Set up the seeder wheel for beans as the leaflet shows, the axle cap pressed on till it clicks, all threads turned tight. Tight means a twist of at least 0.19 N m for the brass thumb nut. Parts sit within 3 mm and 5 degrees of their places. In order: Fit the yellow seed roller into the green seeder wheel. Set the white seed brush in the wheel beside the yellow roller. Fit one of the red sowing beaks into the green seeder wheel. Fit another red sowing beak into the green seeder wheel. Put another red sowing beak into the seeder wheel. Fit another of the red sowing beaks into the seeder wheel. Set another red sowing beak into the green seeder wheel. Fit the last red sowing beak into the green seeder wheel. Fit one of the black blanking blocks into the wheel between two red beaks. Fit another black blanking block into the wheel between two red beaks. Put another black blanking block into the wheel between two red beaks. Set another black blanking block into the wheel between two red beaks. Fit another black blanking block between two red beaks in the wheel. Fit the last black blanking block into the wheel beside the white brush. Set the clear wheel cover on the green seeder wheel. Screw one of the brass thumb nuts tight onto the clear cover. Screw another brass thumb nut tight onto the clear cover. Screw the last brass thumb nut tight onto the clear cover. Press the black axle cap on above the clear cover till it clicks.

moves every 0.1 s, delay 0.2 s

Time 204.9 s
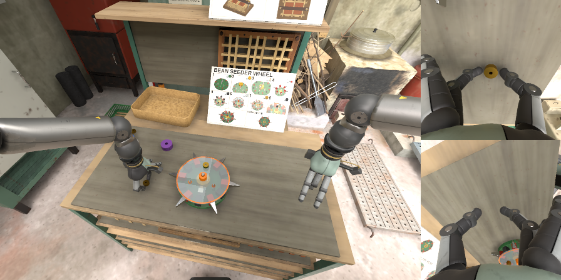C548 R588650338500600500457500410034t500473645i523602629m500525647r477601631e628545286 L431678348500600500477500403030t500525645i523401633m500478646r477398630e387564305 E500548

Lt500491498i500505504m500512497r500506505
Lt500491498i500505503r500506505
Li500505503r500507505
Lt500491498i500504503m500510497
Lt500491498i500507504m500511496r500506504
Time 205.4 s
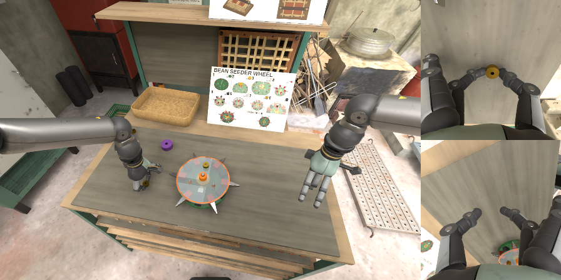C548 R588650338500600500457500410034t500473645i523602629m500525647r477601631e628545286 L431678348500600500477500403020t500522644i523409638m500484645r477405636e387564305 E500548

Li500506503r500507504
Li500503501m500512496r500507504
Li500504502
L500498500i500505503r500504502
L500492500
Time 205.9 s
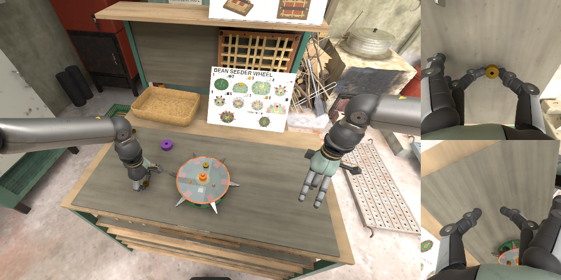C548 R588650338500600500457500410034t500473645i523602629m500525647r477601631e628545286 L431678348500600500477500403020t500521644i523416642m500484645r477416642e387564305 E500548

L503484499500501500500r500503501
L512477497e504487504
L524475495500502500500r500503501e510485508
L540474494
L553474492500502500500
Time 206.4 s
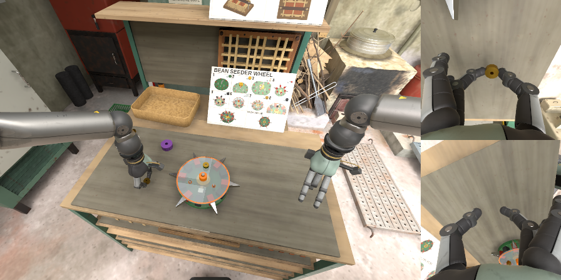C548 R588650338500600500457500410034t500473645i523602629m500525647r477601631e628545285 L436670348500600500476500403019t500521644i523421645m500484646r477421644e389559306 E500548

L559477492500502500500
L562480491500503500500e541494522
L563483490e546495522
L563485490500502500500e549497519
L563489490500502500500e553498516
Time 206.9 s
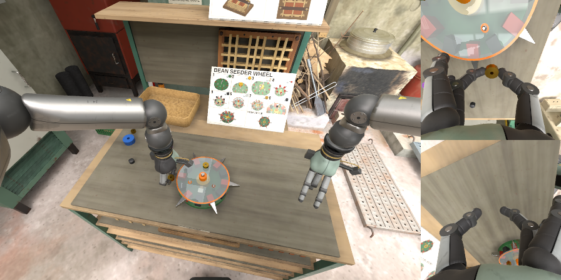C548 R588650338500600500457500410034t500473645i523602629m500525647r477601631e628545285 L464659344500600500472500404019t500521644i523421645m500484646r477422645e402556314 E500548

L561493491500503500500
L553499492
L544505493500502499500
L528511495
L514514497500502500500
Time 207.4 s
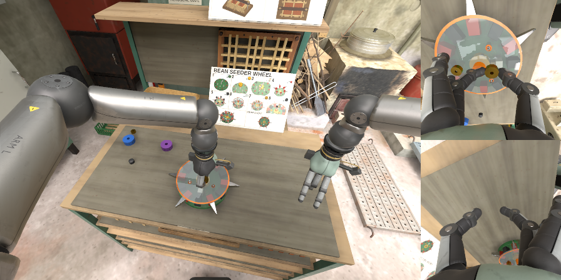C548 R587651338500600500457500410034t500473645i523602629m500525647r477601631e627545285 L495656340499600500468500405019t500521644i523421645m500484646r477422645e428556322 E500548

L504510498
hold
hold
hold
L498498501501500499500
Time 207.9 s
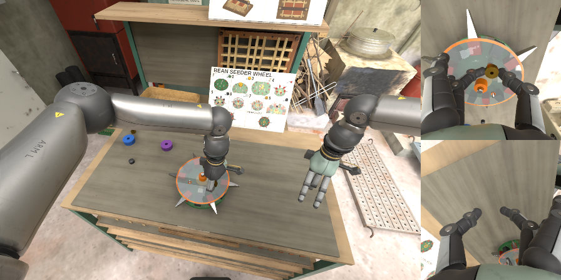C548 R587651338500600500457500410034t500473645i523602629m500525647r477601631e627545285 L502661339499600500466499406019t500521644i523421645m500484646r477422645e437560322 E500548

L496497503
L496499502
L498502500
L499505499
L499506499
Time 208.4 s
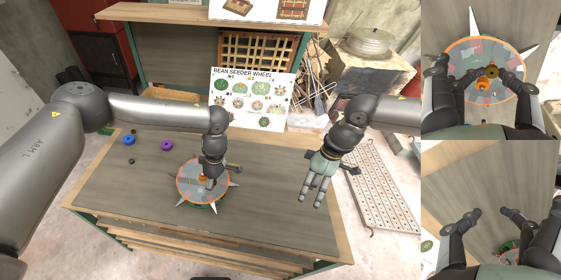C548 R587651338500600500457500410034t500473645i523602629m500525647r477601631e627545285 L501661340500600500466501406019t500521644i523421645m500484646r477422645e436560322 E500548

L499507499
L499506499500503500500i500500499m500513495e504501500
L499503499500521500500e506495501
L499500499500542500500i500501500
L499500499500551500500e507484500
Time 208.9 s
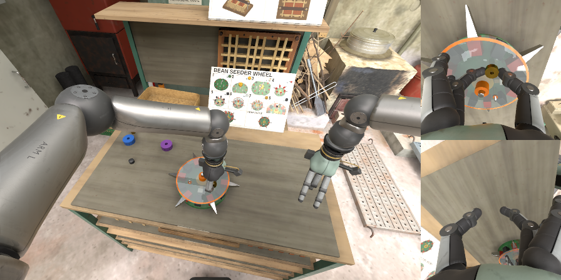C548 R587650338500600500457500410034t500473645i523602629m500525647r477601631e627545285 L501664340500600500461500408019t500521644i523421645m500484646r477422645e437561322 E500548

L498500499500552500500
L498499500500553501500
L498499500500554501500
L498499500500554501500e511484499
L497499500500553500500
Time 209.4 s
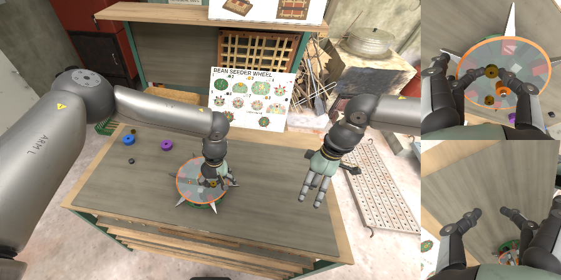C548 R587650338500600500457500410034t500473645i523602629m500525647r477601631e627545286 L501664340500600500403500478019t500521644i523422645m500484646r477422645e440554322 E500548

L497499500500552500500
L497499501500552501500e513485498
L497499501500553501500e513489498
L497499501500553501500e507495499
L497499501500552501500t500495498m500515494e502501500
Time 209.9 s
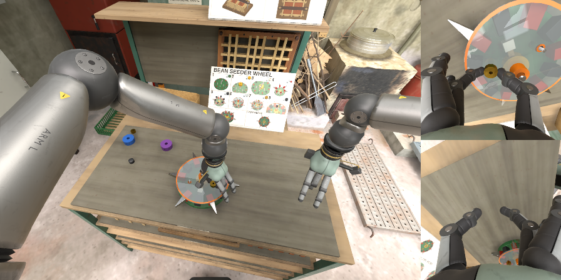C548 R587650338500600500457500410034t500473645i523602629m500525647r477601631e627545286 L501664339500600499436501576019t500519644i523422645m500482646r477422645e446544322 E500548

L497499501500553501500
L497499501500554500500e504498499
L497499501501553500500e500503500
L497499501501552501500e500502500
L497499502501553501500m500516494e503501500
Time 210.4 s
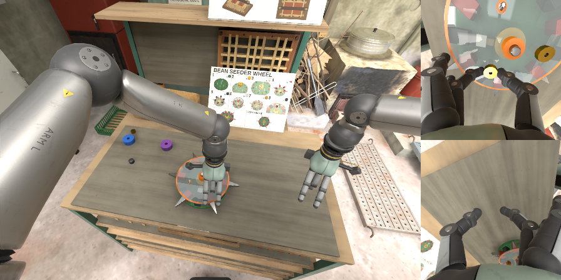C548 R587650338500600500457500410034t500473645i523602629m500525647r477601631e627545286 L501664339500600499519501598019t500519644i523422645m500482646r477422645e447543321 E500548

L497499502500553501500e499504501
L497499502500550501500
L497499502501531500500
L498499502
hold
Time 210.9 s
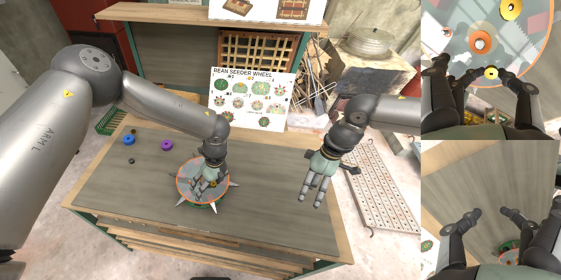C548 R587650338500600500457500410034t500473645i523602629m500525647r477601631e627545286 L501664339499600500590501544019t500520644i523422645m500484646r477422645e447543321 E500548

L499499502500499500500
hold
hold
L499499502501498500500t500495499m500511496
L499499502501493500500t500498500m500504499
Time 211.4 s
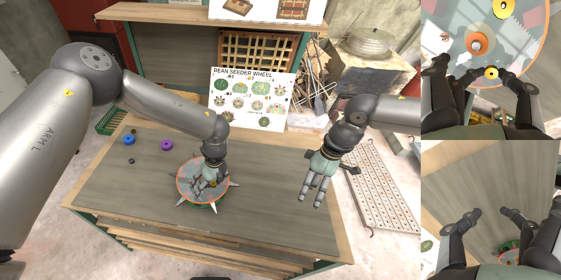C548 R587650338500600500457500410034t500473645i523602629m500525647r477601631e627545286 L501664339499600499592501540019t500521644i523422645m500484646r477422645e447542321 E500548

L499499501501476499500t500501500m500499500
L500499500501458499500
L500500499500448499500t500501500
L500500498500446499500t500501500m500500499
L501499497501445499500t500502500m500500499
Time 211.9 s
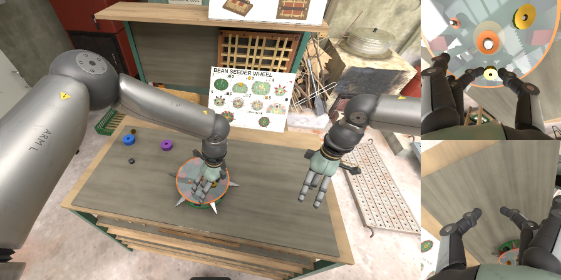C548 R587650338500600500457500410034t500473645i523602629m500525647r477601631e627545286 L501664340500600500567500574023t500522645i523422645m500481646r477422645e445545322 E500548

Re498500502 L501499498501444499500t500501500e494517501
L500500498500445499500
L500500499500446499500
L499499499500446500500i500498499r500498499
L499500498500446500500t500501500i500488493m500498501r500488494e497515499
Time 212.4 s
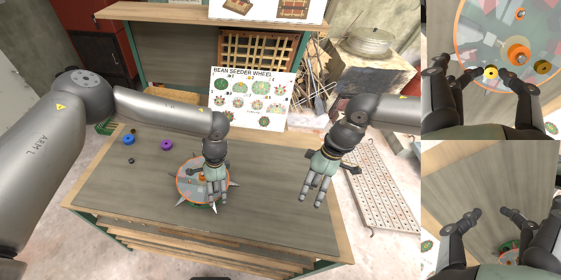C548 R587650338500600500457500410034t500473645i523602629m500525647r477601631e627545286 L501664339500600500472500596025t500523645i523422645m500480645r477422645e439554322 E500548

L499500498501446500500i500483491r500486492
L500499499501445500500i500485491m500498501r500486492
L499499499500446499500t500501500i500489492r500488492e498512499
L499499499500446499500i500496497m500499500r500491493e501503500
L499499499501446499500r500494495e501501500
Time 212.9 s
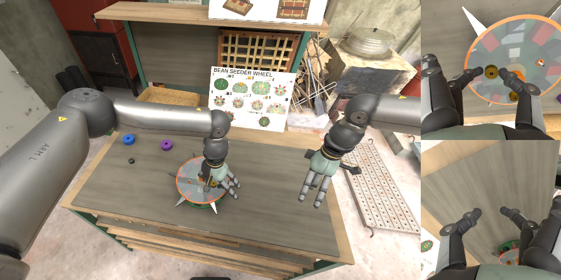C548 R587650338500600500457500410034t500473645i523602629m500525647r477601631e627545286 L501664339500600500404500527028t500524645i523405636m500478646r477406636e437563322 E500548

L499499499501446499500i500496497m500499500e501501500
L499499499500446499500i500496496r500496496e501501500
L498500499500446500500t500499500i500495496m500501500r500498498e502499500
L499500499501446500500t500496500m500504500
L499499499501450499500e498508499
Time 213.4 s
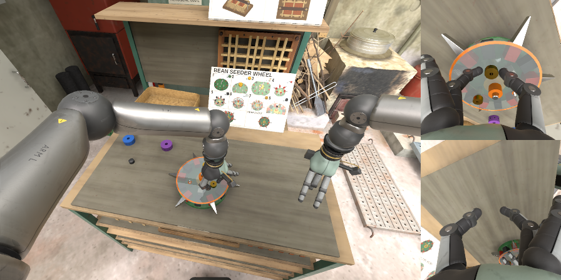C548 R587650338500600500457500410034t500473645i523602629m500525647r477601631e627545286 L501664339500600500426500433029t500524645i523402633m500477646r477399631e436564322 E500548

L498499499500468499500t500496500m500504500
L499499499500489500500t500496499i500499499m500507498r500498498
L500499499500498500500t500490497i500502502m500515495r500501501
Lt500487495i500505504m500519492r500505504
L499499498500504500500i500507506m500517493r500507505
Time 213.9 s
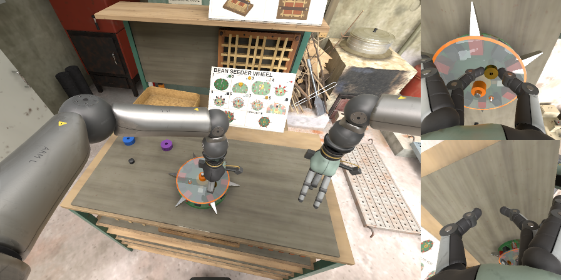C548 R587650338500600500457500410034t500473645i523602629m500525647r477601631e627545286 L501664340500600500475500403021t500521645i523400631m500482646r477400632e436567322 E500548

L499499498500523500500t500488496i500507505m500516494r500507505
L500499499500543500500t500489497i500507505m500515495r500507505
L500498499500553500500t500490497i500506504r500507504
L499498499500554500500t500490497i500506504m500513495r500507504e507484502
L499499499500554501500t500491497i500505503m500512495r500505503
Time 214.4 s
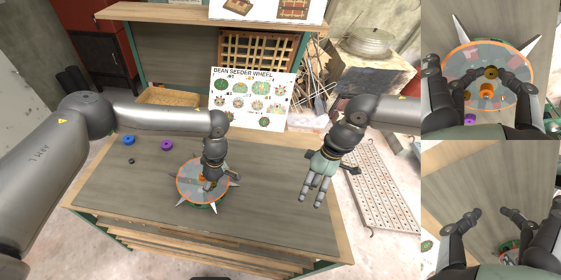C548 R587650338500600500457500410034t500473645i523602629m500525647r477601631e627545285 L501664339500600500430500429019t500520645i523410639m500483646r477411640e436563322 E500548

L499499499500555501500t500492497m500511496r500506503
L499499499500554500500i500502501m500510497
L499499499499555500500t500493498i500503501e508484501
L499499499500554501500m500509497r500503501
L499498500500554501500i500503501r500503501
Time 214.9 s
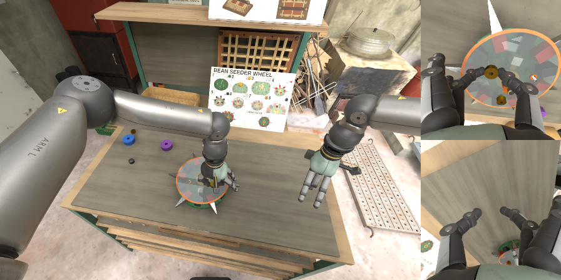C548 R587650338500600500457500410034t500473645i523602629m500525647r477601631e627545286 L501665339500600500401500511019t500520645i523415642m500483646r477419644e439557322 E500548

L499498500500555501500i500504502e510483499
L499499500500555500500i500505502m500509497
L499499500500554500500t500494498i500503501m500509497
L499498500500554501500t500495498i500501500m500508497r500499500
L499498500500554501500i500499499r500498499e509490498
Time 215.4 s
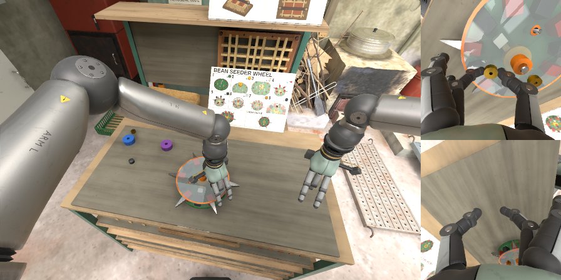C548 R587650338500600500457500410034t500473645i523602629m500525647r477601631e627545286 L501665339500600500457500590020t500519645i523421645m500482646r477422645e444548322 E500548

L499499500500554501500i500498499e505496499
L498499500500554500500m500510496e501500500
L498499500500555500500t500495498i500500501m500512496r500501500e500500500
L498499500500554501500t500494498i500501501r500501501e501502500
L498498500500551501500t500495499m500510497e502501500
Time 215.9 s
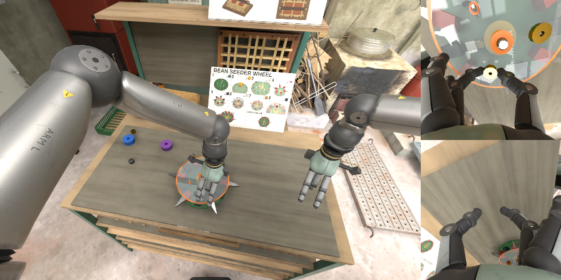C548 R587650338500600500457500410034t500473645i523602629m500525647r477601631e627545286 L501665339500600500562500579020t500519644i523420644m500482646r477421644e446543321 E500548

L499499500500531500500t500498499i500500499m500503499r500499500
L499499500501505500500t500500499m500499500
L498499500501479500500t500501500i500499499m500499500
L498499499500459499500m500499500
L498499498500448499500t500501500m500499500
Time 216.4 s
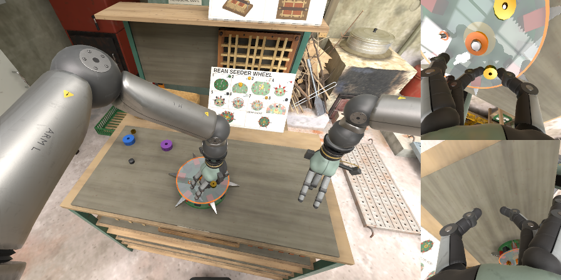C548 R587651338500600500457500410034t500473645i523602629m500525647r477601631e627545286 L501665339500600501588500547022t500520644i523421644m500480647r477421645e447544321 E500548

L498500498500446500500t500503500m500497500
L499500498500446500500e495516501
L500499498501446499500t500503500i500493497m500499500r500493496
L500499498501446499500i500489494r500487492
L499500498500446499500i500484490r500486492
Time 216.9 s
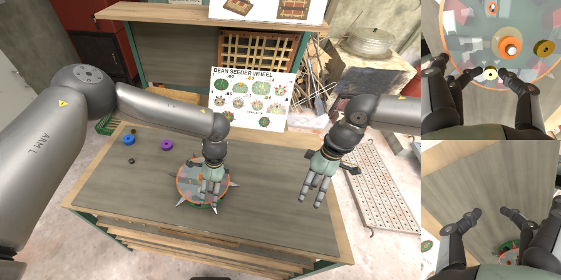C548 R587650338500600500457500410034t500473645i523602629m500525647r477601631e627545285 L501664339500600500512500599028t500523645i523420644m500477647r477420644e441551322 E500548

L499500499500447499500i500485490r500487492
L499499499500446500500i500488492r500489492e497515499
L500499499500446500500r500493494
L500500499501446500500i500497497
L499500498501446500500e499509499
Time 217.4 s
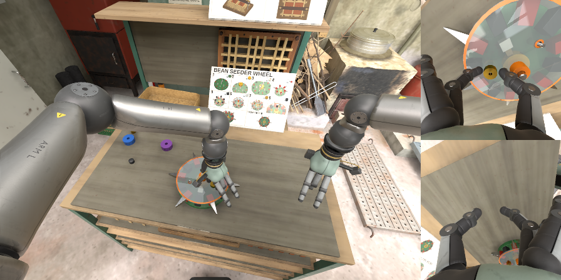C548 R587650338500600500457500410034t500473645i523602629m500525647r477601631e627545285 L501664339500600500422500563029t500524645i523399631m500477647r477401632e437561322 E500548

L499499499501446499500r500497497e501501500
L499499500501446499500e501497500
L499499499500445499500e501500500
L499499499500445499500r500496496e501500500
L499499499500446499500t500499500m500502500r500497497e501502500
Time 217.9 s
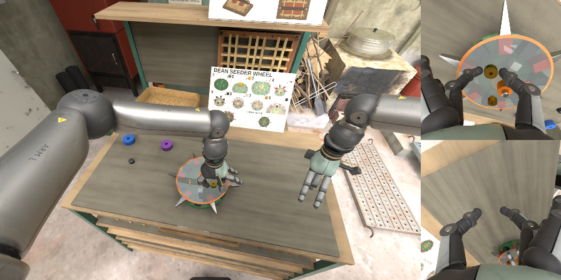C548 R587650338500600500457500410034t500473645i523602629m500525647r477601631e627545286 L501665340500600500405500468029t500524645i523398629m500477647r477400632e436564322 E500548

L499499499501446500500t500495500m500505500
L499500498501450500500m500505500e498511498
L499500498500468500500t500498500m500501500
L499499499t500496499i500501501m500507498r500498498
Lt500492497i500503503m500514494r500501501
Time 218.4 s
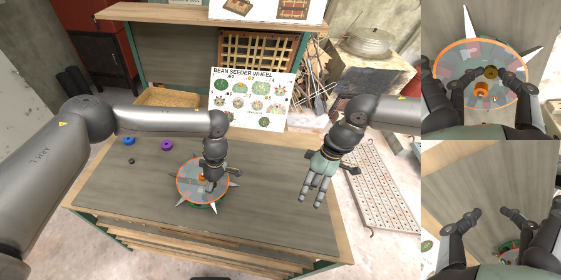C548 R587651338500600500457500410034t500473645i523602629m500525647r477601631e627545286 L501665339500600500471500404022t500521645i523398629m500481647r477400632e436567321 E500548

L499499499t500489496i500506505m500518493r500504503
L499499499501504500500t500491497i500506505m500515495r500506505
L499499499500522500500t500491497i500506505m500515495r500506505
L499499499500543500500i500506505m500514495r500507505
L499499499500553500500i500507505r500504503e505485502
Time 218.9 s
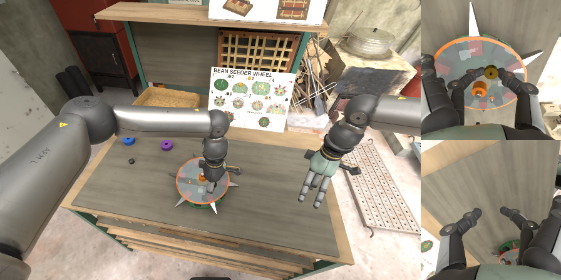C548 R587651338500600500457500410034t500473645i523602629m500525647r477601631e627545285 L501665339500600500469500405019t500520644i523403634m500483646r477405636e436567321 E500548

L499498499500555500500t500492497i500507504m500513495r500502501
L499498499499554500500i500507504m500512496
L499499499499554501500i500507504e509486501
L499499499500554501500i500507504r500503502
L499498499500555500500i500507503r500505503e508482501
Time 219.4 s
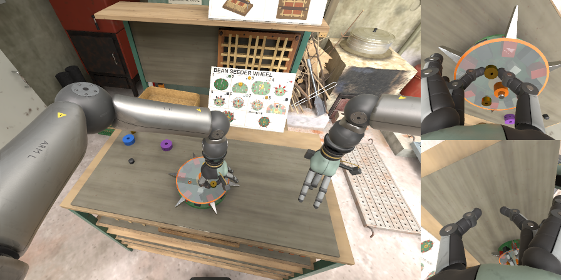C548 R587650338500600500457500410034t500473645i523602629m500525647r477601631e627545285 L501665339500600500404500471019t500520644i523413641m500483646r477412640e437560322 E500548

L498498499500554500500t500493498m500512496r500504502
L498499500500555501500i500504501
L498499500500554501500m500512496r500502501
L498498500500554501500m500511496r500503501e513482498
L498498500500555500500t500494498
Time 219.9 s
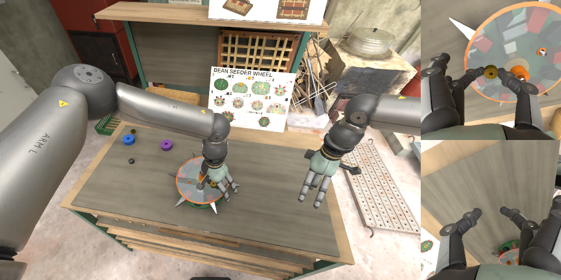C548 R587650338500600500457500410034t500473645i523602629m500525647r477601631e627545286 L501665339500600500432500573019t500519644i523423645m500482647r477416643e442550322 E500548

L498498500500555500500m500511496r500503501
L498498500500554501500t500495498m500511496r500504501e507493499
L498498500500553501500m500510496e503500500
L498499500500554501500e502500500
L498499500500554500500e501501500
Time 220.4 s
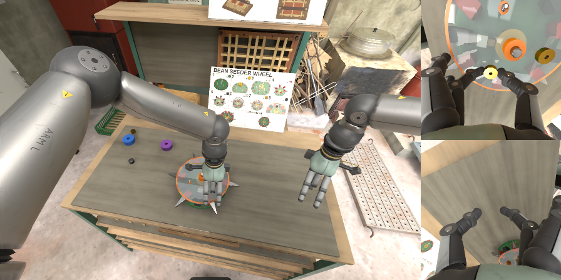C548 R587650338500600500457500410034t500473645i523602629m500525647r477601631e627545286 L501665339500600500516500599020t500519644i523423645m500482647r477422645e446544321 E500548

L498498500500555500500t500494498m500511496e500501500
L498498500500551500500t500495498m500509497e501501500
L498498501501531500500t500498499m500503499
L498498500501505500500t500501500m500499500
L499499500501479500500
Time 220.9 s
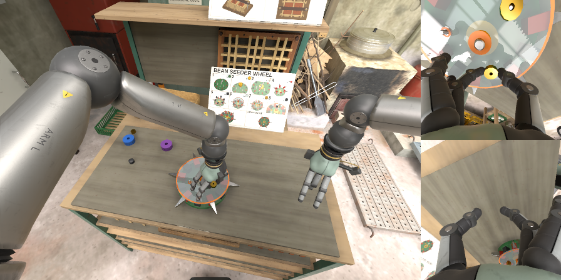C548 R587651338500600500457500410034t500473645i523602629m500525647r477601631e627545286 L501665339500600500591500542020t500520644i523423645m500482646r477423645e446544321 E500548

L499500499500459500500m500499500
L499500498500449499500t500501500m500499500
L499500498500446499500t500503500i500495498m500496500r500495498
L500499498500446499500t500503500e493515501
L500499498500446500500t500502500i500495498r500495498
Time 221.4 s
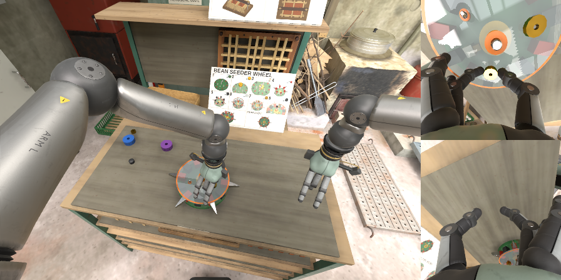C548 R587651338500600500457500410034t500473645i523602629m500525647r477601631e627545286 L501665339500600500550500586024t500522645i523423645m500480647r477423645e443549322 E500548

L500499499501446500500i500490494m500499500r500490494
L499500499501446500500i500488493r500488493
L499500498500446499500i500488493r500488492
L499499498500446499500i500491494r500491494e497515500
L499500499501446500500t500501500i500492494r500493495
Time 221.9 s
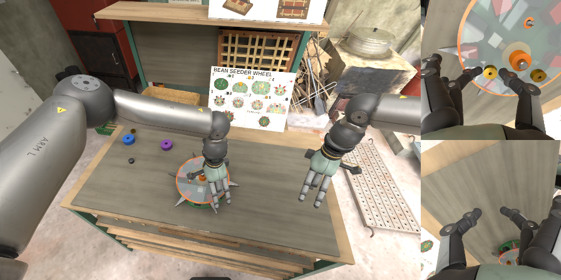C548 R587650338500600500457500410034t500473645i523602629m500525647r477601631e627545285 L501664339500600500454500589029t500524645i523409638m500477647r477409638e439557322 E500548

L500500499501445500500i500494495r500495496
L500499499500446499500i500495496r500495496e498508499
L499499499500445499500e501502500
L499499499501446500500e503499500
L499500499501446500500e500502499
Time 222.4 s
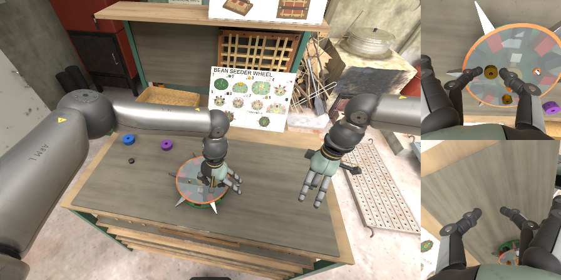C548 R587650338500600500457500410034t500473645i523602629m500525647r477601631e627545286 L501664340500600500400500508030t500525645i523399630m500477646r477399631e436564322 E500548

L499499499501446499500e500501500
L498499499501445499500t500499500m500502500r500499499e500501500
L499499499500445499500t500496500m500505500
L499500499500449499500
L498500498500468500500t500496500m500504500
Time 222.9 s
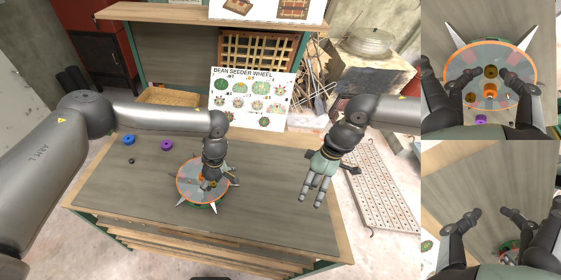C548 R587650338500600500457500410034t500473645i523602629m500525647r477601631e627545286 L501664340500600500449500414027t500524645i523398629m500479647r477398629e435566322 E500548

Lt500498500m500503499r500500501e502500500
Lt500493498i500503503m500512496r500503503
L500499499500500500500t500490496i500506505m500518493r500506505
Li500506505m500516494r500506505
Lt500490497i500506505r500506505
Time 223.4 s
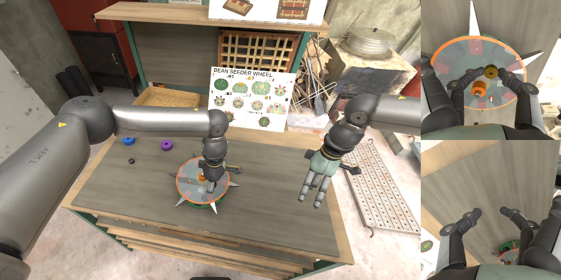C548 R587650338500600500457500410034t500473645i523602629m500525647r477601631e627545285 L501665340500600500475500403020t500520644i523399631m500482646r477399630e435567321 E500548

L499499499501504500500t500491497i500506505r500506505
L499499499500523500500i500507505r500507505
L499499499500543500500m500514495r500507505
L499499499500553500500r500507504e505485502
L499499499500553500500i500504502r500506504
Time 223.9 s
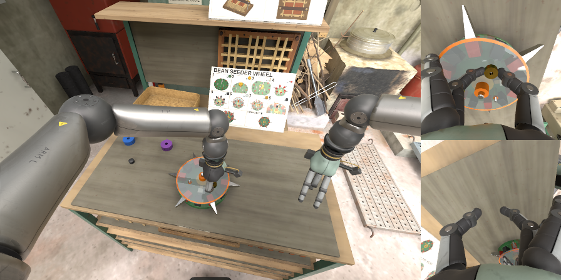C548 R587650338500600500457500410034t500473645i523602629m500525647r477601631e627545285 L501665340500600500454500411019t500520644i523409639m500483646r477409638e436567321 E500548

L499499499500554501500t500492497i500504503r500505503
L499499499500554501500i500505503m500513495r500504502
L499499499499554501500e510485501
L498499499499554501500i500500499
L498499499500554500500i500500499r500502501e508482500
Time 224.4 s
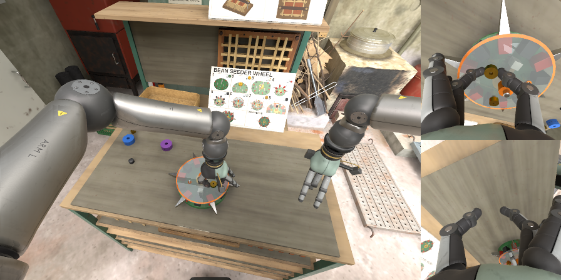C548 R587650338500600500457500410034t500473645i523602629m500525647r477601631e627545285 L501665339500600500400500491019t500520644i523415642m500483646r477417643e438559322 E500548

L498499499500554500500i500502501m500514495r500503501
L498498499500555501500t500491497i500505503
L498498500500555501500
L498499500500555501500i500503501m500515495r500502501e512484498
L498498500500555500500
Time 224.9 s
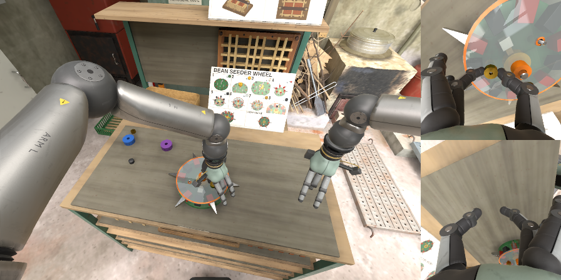C548 R587650338500600500457500410034t500473645i523602629m500525647r477601631e627545286 L501665339500600500439500579019t500519644i523419644m500483646r477421644e442550322 E500548

L497498500500555501500e509489498
L497499500500554501500t500493498i500501500m500514495e502500500
L498499501500554501500m500513495
L497499501500554500500e500501500
L497499501501555500500t500494498m500511496e499502500
